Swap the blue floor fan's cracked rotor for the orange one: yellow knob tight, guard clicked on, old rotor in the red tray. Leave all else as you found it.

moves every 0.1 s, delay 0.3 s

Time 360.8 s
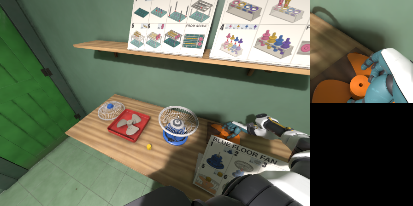C539 R627661360452588502503500600044t515506624i515588626m506543574r490541566l479539559e612577279

R500512499500512501500
R500512499500510500500t500505500i500497500
R499507499500506500500i500496500
Rt500502500i500498500
Rt500514499i501487499m500500498r500500499l500500499
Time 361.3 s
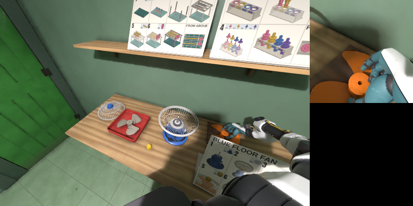C539 R628666361451587508517500599039t515510624i515585626m506543574r490541566l479539559e613579277

Rt500504500i500495500m500501500r500499500l500500501
Rt501518497i502481497m500500498r500500498l500500499
Rt503532491i504467490m500500497r500500497l500500497
Rt504543484i505458483l501500497
Rt504540485i504461484m500500497r500500497l501501497
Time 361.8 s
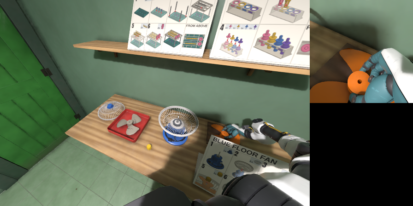C539 R628667361451587510520500598027t515518624i515577626m506544573r490540565l479539559e612580276

Ri503462485m500500497r500500497
Rt504535489i502466488m500500497l500500498
Rt503529492i501471491m500500497r500500497l500500498
Rt502523494i502477494m500500497l500500498
Rt501517497i503483497m500500497r500501497l500501498
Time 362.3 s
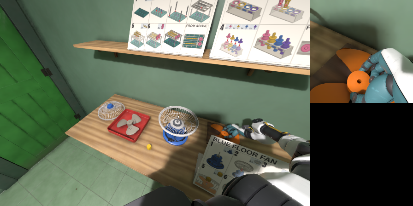C539 R628667361451587510520500598023t515521624i517574625m506544568r490540560l479540555e613580277

Rt501513498i503488498l500501498
R497497498t501510499i502491499m500501498
Rt500509499r499501499l500501499
Rt501514498i501487498m500501499r499502499
R497497499t501517496i501483496
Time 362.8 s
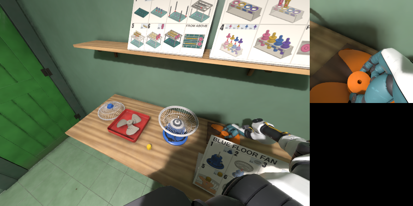C539 R628667361451587510520500598025t515519624i515575625m506544564r490541557l478541552e612580277

Rt501518496
hold
R498492499t501518496i502483496
R498485499t501519496i503482496
R498483499
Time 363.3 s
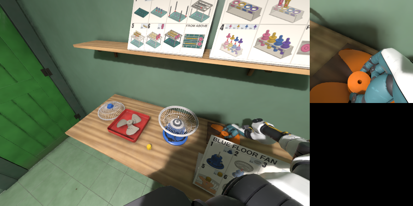C539 R628667361451587510520500598025t515519624i514575625m506545563r490543556l478542551e613579276

Ri503481496
Rt502520496
Rt502521495i502480495
hold
R494494502500497500500
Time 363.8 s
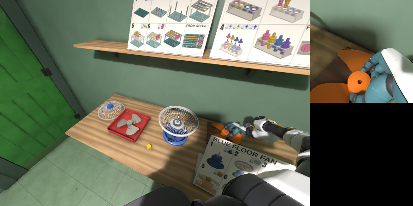C539 R628663361451587510520500598025t515520624i515575625m506545563r490543556l478542551e614573278

R485489508500492500500
R477483515501488500500
R473477518500485500500
R472472519500484499500
R472469519500485499500
R473467517500487500500
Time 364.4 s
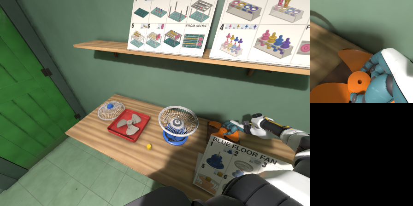C539 R623660364450587505511500599025t515520624i515575625m506545563r490543556l478542551e613575279

R474464515499488501500
R476463513499489501500t502520496i502481496
R478462511500491502500
R481463509500493502500
R484465507500495503500
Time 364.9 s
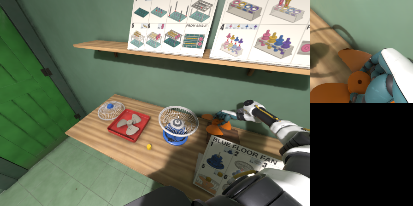C539 R610645374451587492485501599025t515520624i515575625m506545563r490543556l478542551e610577283

R484468506499497504500t502518496i503482496
R484470505499498504500
R484476504500498503500
R485483503501498503500
R484488502t502520496i501481496
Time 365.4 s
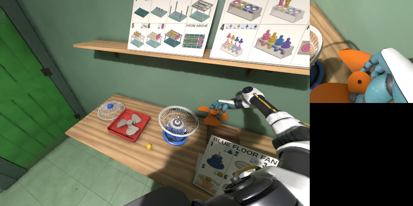C539 R601628379449584485473501596025t515520624i515575625m506545563r490543556l478542551e608576288

R482491502500499502500
R479492503500499500500
R473493503501498499500
R474494501501497498500t502518496i503482496
R481494499501498498500
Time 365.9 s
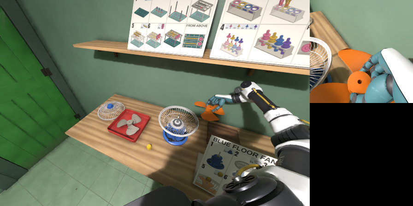C539 R593620381445582483471500596025t515520624i515575625m506545563r490543556l478542551e608575289

R483494497501497497500t502517497i502483497
R479493495501496496500t502518496
R472492491500494496500i502482496
R465491487500492497500i502482496
R462493484500491498500
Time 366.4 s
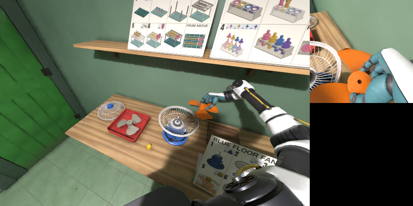C539 R583618382449584482466500594025t515520624i516575625m506545563r490543556l478542551e608575288

R461496482500491499500
R462496482499492500500
R463494483498494501500
R464492487499497502500
R465491490499500501500
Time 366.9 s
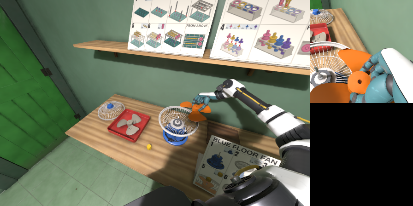C539 R566615376456587476454501589025t515520624i515575625m506545563r490543556l478542551e610573287

R468492492500502500500
R471494493500503500500
R477497495500504500500
R483500496501504500500
R487502495501504500500
